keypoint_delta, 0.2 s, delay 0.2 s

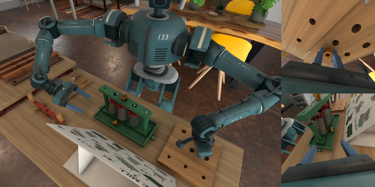R -240 559 467, 84 53 -12, -15 1 -99, 80. L 284 629 276, 28 96 0, -1 0 100, 28. Base. Camera 1475, 3 72 70, 100 -5 0

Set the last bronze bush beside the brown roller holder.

R500500500 L500503500501500473501500527 B500500500
